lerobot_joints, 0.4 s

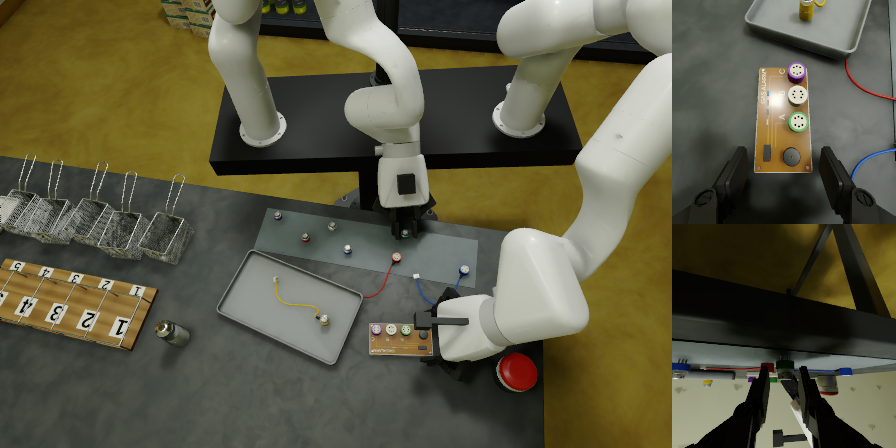R joints 89 19 -35 137 -94 25 -39, 387 23 39, 71 6 -71, -9 100 -1, 31. L joints -12 45 35 101 19 33 -94, 617 58 27, -2 -57 -82, -100 2 0, 72. Camera 786 -54 801, -47 -8 -88, -2 100 -8
{"right_j1.pos": 89.4, "right_j2.pos": 19.0, "right_j3.pos": -34.8, "right_j4.pos": 136.9, "right_j5.pos": -93.7, "right_j6.pos": 24.6, "right_j7.pos": -38.8, "right_grip.pos": 34, "left_j1.pos": -11.8, "left_j2.pos": 45.3, "left_j3.pos": 34.8, "left_j4.pos": 101.5, "left_j5.pos": 19.2, "left_j6.pos": 33.0, "left_j7.pos": -94.1, "left_grip.pos": 81}

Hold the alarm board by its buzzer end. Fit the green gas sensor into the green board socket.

{"right_j1.pos": 89.3, "right_j2.pos": 19.1, "right_j3.pos": -34.8, "right_j4.pos": 136.9, "right_j5.pos": -93.8, "right_j6.pos": 24.5, "right_j7.pos": -38.8, "right_grip.pos": 0, "left_j1.pos": -12.0, "left_j2.pos": 45.3, "left_j3.pos": 34.8, "left_j4.pos": 101.6, "left_j5.pos": 19.2, "left_j6.pos": 32.8, "left_j7.pos": -94.1, "left_grip.pos": 36}
